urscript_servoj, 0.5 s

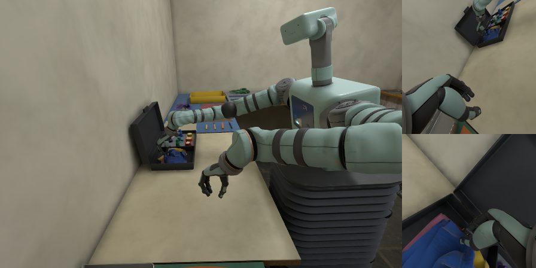R joints 71 33 -41 52 67 -77 49, 709 -206 44, -12 1 -99, 99 0 -12, 0, tips 13 31 105, 18 43 106, 4 41 105. L joints 83 98 -79 127 91 -46 39, 472 276 162, 0 0 -100, -87 49 0, 22, tips 13 -22 104, 17 -57 105, 4 -57 105. Torso joints 187. Base. Camera 491 771 548, 2 -93 -38, -100 -1 -4
servoj([1.2425, 0.5719, -0.7131, 0.9152, 1.1643, -1.3375, 0.8537]) # right
rq_move(255) # right
set_thumb([0.013, 0.031, 0.105]) # right
set_index([0.018, 0.043, 0.106]) # right
set_middle([0.004, 0.041, 0.105]) # right
servoj([1.4559, 1.7167, -1.3751, 2.2143, 1.5898, -0.8039, 0.6819]) # left
rq_move(186) # left
set_thumb([0.013, -0.022, 0.104]) # left
set_index([0.017, -0.057, 0.105]) # left
set_middle([0.004, -0.057, 0.105]) # left
set_torso([0.187])
set_base([0.000, 0.000, 0.0000])

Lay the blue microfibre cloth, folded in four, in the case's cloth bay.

servoj([1.2425, 0.5720, -0.7131, 0.9156, 1.1642, -1.3378, 0.8545]) # right
rq_move(165) # right
set_thumb([0.012, 0.019, 0.104]) # right
set_index([0.017, 0.060, 0.104]) # right
set_middle([0.004, 0.059, 0.105]) # right
set_middle([0.004, -0.057, 0.106]) # left
set_base([0.000, 0.000, -0.0001])
